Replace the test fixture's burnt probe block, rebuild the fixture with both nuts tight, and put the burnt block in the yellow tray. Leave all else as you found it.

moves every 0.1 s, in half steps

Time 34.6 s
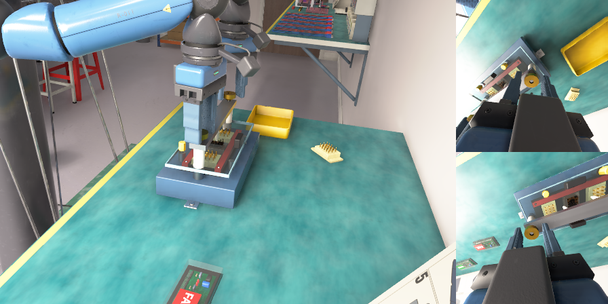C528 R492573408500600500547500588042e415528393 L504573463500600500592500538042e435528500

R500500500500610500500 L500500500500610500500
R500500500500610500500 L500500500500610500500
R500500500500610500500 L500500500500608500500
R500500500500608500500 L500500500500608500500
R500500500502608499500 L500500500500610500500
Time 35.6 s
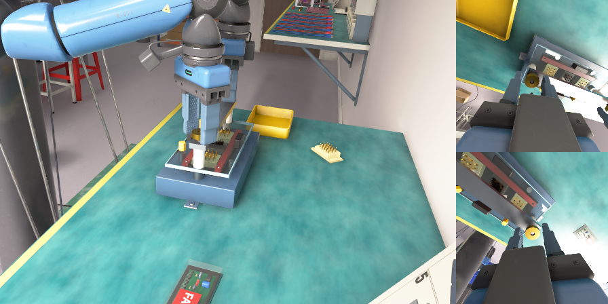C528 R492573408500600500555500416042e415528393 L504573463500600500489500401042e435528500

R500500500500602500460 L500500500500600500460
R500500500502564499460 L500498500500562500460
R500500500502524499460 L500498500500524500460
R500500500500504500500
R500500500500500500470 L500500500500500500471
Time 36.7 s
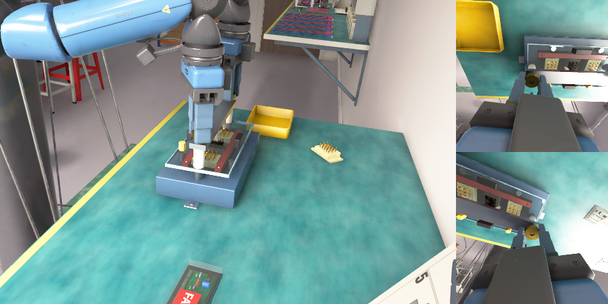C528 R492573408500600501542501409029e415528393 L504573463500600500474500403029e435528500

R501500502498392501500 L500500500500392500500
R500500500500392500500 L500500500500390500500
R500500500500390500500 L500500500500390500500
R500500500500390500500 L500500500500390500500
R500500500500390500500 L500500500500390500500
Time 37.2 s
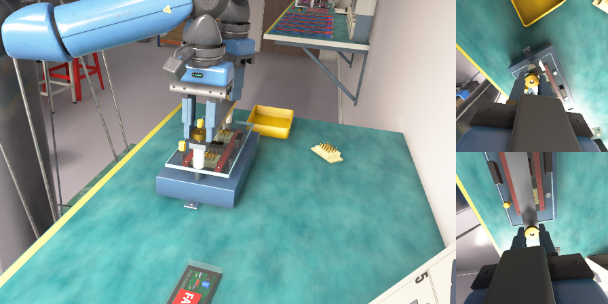C528 R492573408500600501599500489029e415528393 L504573463500600500570500428029e435528501

R500500500500390500500 L500500500500390500500
R501500502500390500500 L500500500500390500500
R500500500500392500500 L500500500500392500500
R500500500500390500500 L500500500500392500500
R500500500500390500500 L500500500498390501500
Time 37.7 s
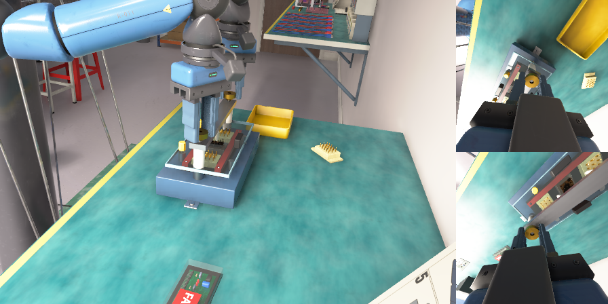C528 R492573408500600501560500580029e415528393 L504573463500600500597500523029e435528500

R501500502500390500500 L500500500500390500500
R500498500500398500500 L500498500500398500500
R500496500499438498500 L500496500500438500500
R500492500499478498500 L500492500500478500500
hold
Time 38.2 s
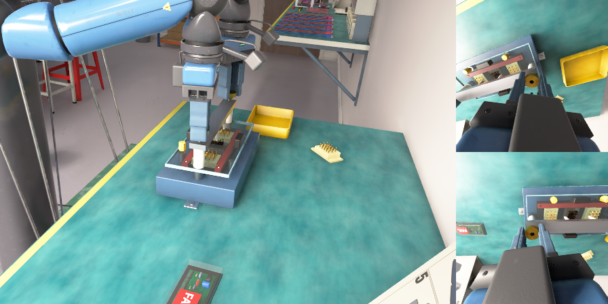C528 R492572408500600500504500600029e415528393 L504572463500600500567500574029e435528500

hold
hold
R497486499500504500500 L501486502500506500500
R492474497500514500500 L498474505500516500500
R469476482500538500500 L485478520500544500500
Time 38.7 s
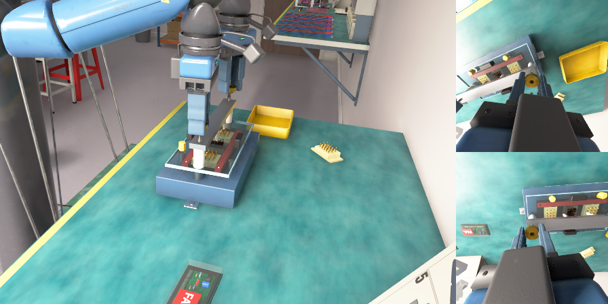C528 R492569408500600500509500600029e415528393 L504569463500600500571500570029e436528500

R442488468500564500500 L470490539500574500500
R425506459500580500500 L462502551500590500500
R421524456500590500500 L460510555500596500500
R434552463500594500500 L460516555502600499500
R452578474500594500500 L463520553502600499500
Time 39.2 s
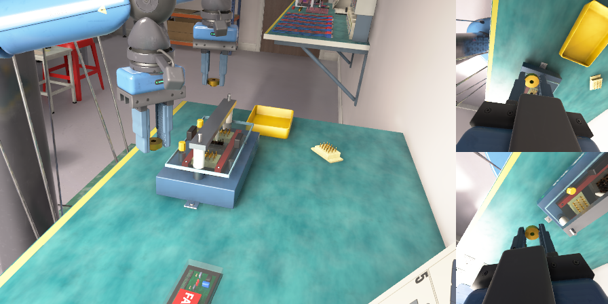C528 R473576397500600500581500559029e395526391 L494571478500600500599500486029e422526505

R470592483500594500500 L471534545500598500500
R483594488500592500500 L480550532500598500500
R490588494500584500500 L487562519502600499500
R495576498500572500500 L493566512502600499500
R497554499500550500500 L495566507500600500500
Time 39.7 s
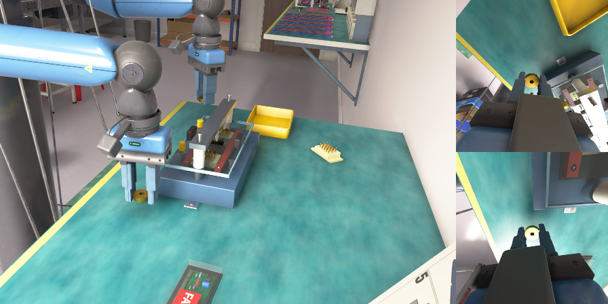C528 R469600395500600500599500486029e390525392 L489586484500600500547500412029e412523505

R500532500500526500513 L495566504500600500500
R500514500500510500500 L497564504500596500500
R500504500 L499560503500586500500
L500546500500562500500
L500528500500536500513
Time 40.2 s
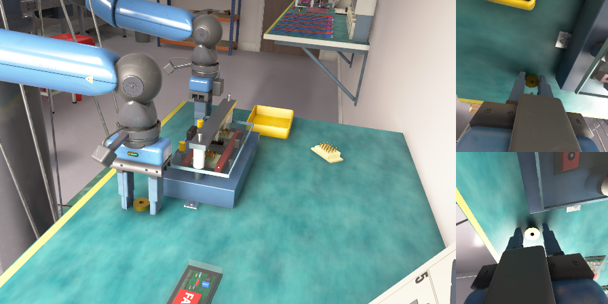C528 R469603395499600500598501479042e391525392 L489602485499600500475500403029e414524504

L500514500500516500500
hold
hold
hold
hold
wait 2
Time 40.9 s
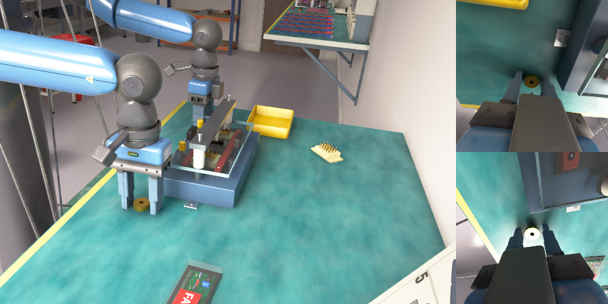C528 R469603395500600500598501479042e391525392 L489603485500600500471500404042e414524504

R503462505 L500480500500542500500
R507426514499502498487 L502460499500584500479
R514416533 L504452500499596498500
R519420553 L505454502500598500500
R530436572 L509456505502598499500
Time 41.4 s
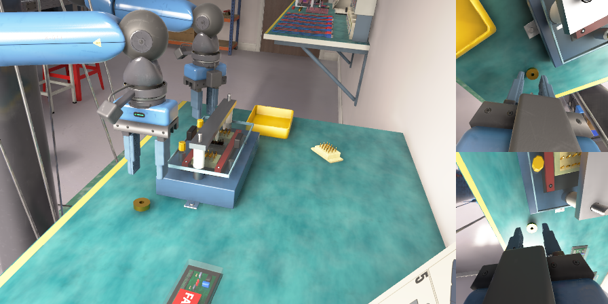C528 R471588400501600500598499478042e392525389 L489595485500600499423500436033e413523504

R537456586 L513458505500598500500
R539468595 L518460505500598500500
R540472596 L522464505500592500500
R540480596 L515478504500556500500
R538494593 L504494503500520500500
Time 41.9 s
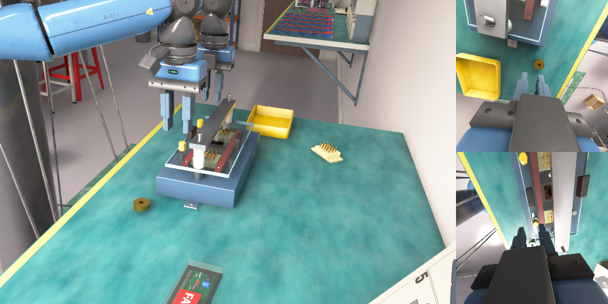C528 R482577427500600499598500478029e411528391 L494584486500600500402500520021e415524503

R527522571
R518546547
R509548524
R503534507
R500516500
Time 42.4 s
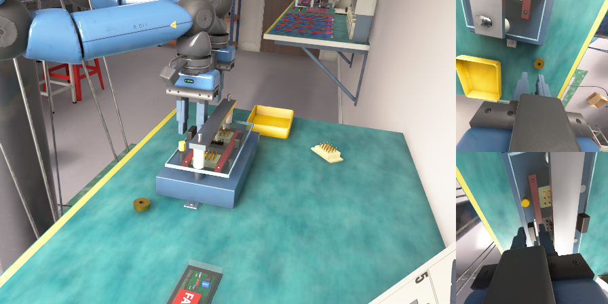C528 R486586438500600499598500478029e419528395 L494584487500600500402500522021e415524503

hold
R500500500
R500500500
R500500500500500500471
hold
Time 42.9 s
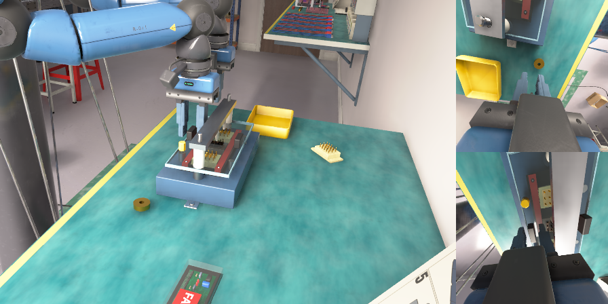C528 R486587438500600500598500478029e418528395 L494584487500600500402500522021e415524503

hold
hold
hold
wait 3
R500492500
R500482500
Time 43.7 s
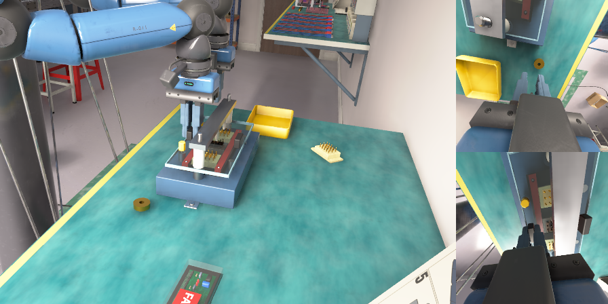C528 R486586438499600500598500478011e419528395 L494584486500600500402500522021e415524503

R503474501 L500498500
R501472502
R501464502
R500458500
R500458500
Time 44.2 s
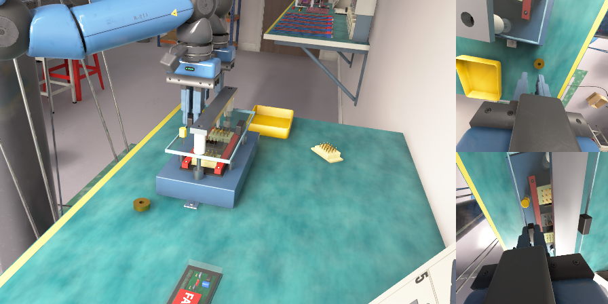C528 R486578438499600500598501478011e419528396 L494584486500600500402500522021e415524502

R500460500
R500460500
R500460500
R500462500
R500468500
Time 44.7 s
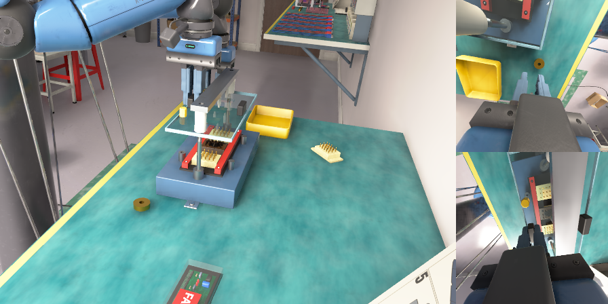C528 R486568438499600500598500478011e421528397 L494584486500600500402500522021e415524502

R500480500
hold
hold
hold
R497498490
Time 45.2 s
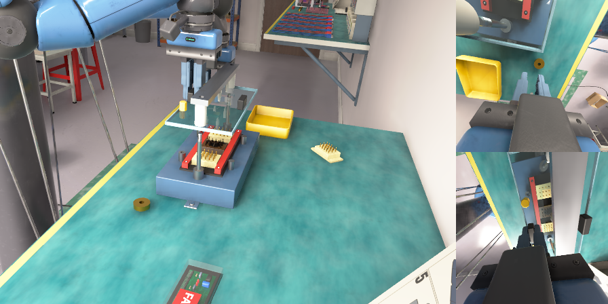C528 R486566438499600500598501478011e421528397 L494584486500600500402500522021e415524502

R494496478
R492496464
R490498452 L499500494
R486498438 L497500466
R483496428 L495502434
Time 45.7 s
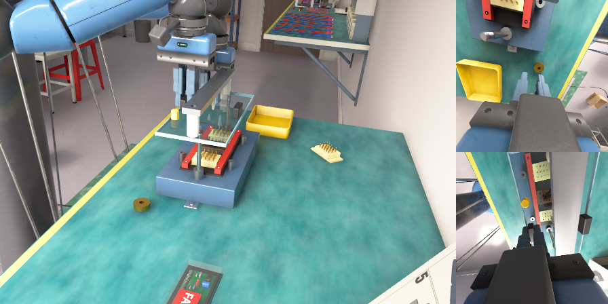C528 R483566425499600500598501478011e415528393 L493584481500600500402500522021e416525504

R482496425 L492502415
R482498422 L496502409
R482498420 L509502416
R482498420 L519502433
R482498420 L515502462
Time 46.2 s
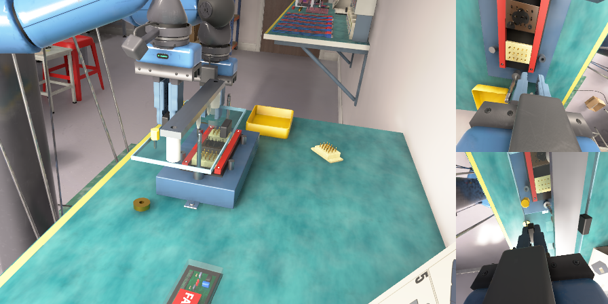C528 R479566406500600501598501478011e403528391 L495585462500600500402500522021e428527506

R482496420
R482496420
R480496421 L498498501
R481496423
R482498426
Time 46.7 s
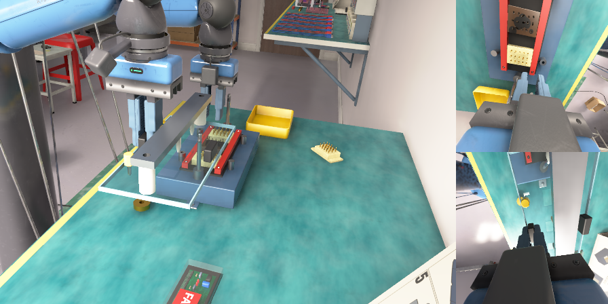C528 R474566382500600501598500478011e397527395 L495585460500600500402500522021e430527505

R487498435
R489498445
R492496460
R494496474
R496496487
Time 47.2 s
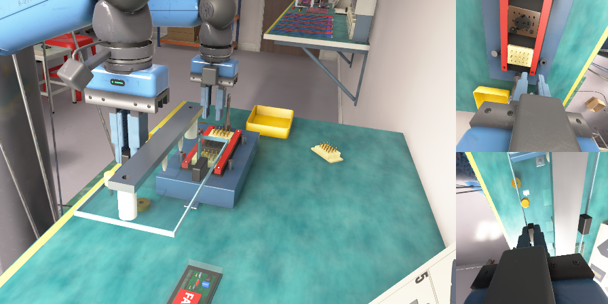C528 R471566370500600500598500478011e399527399 L496585460500600500402500522021e430527505

hold
hold
hold
L500516500
L498532501
L499530503
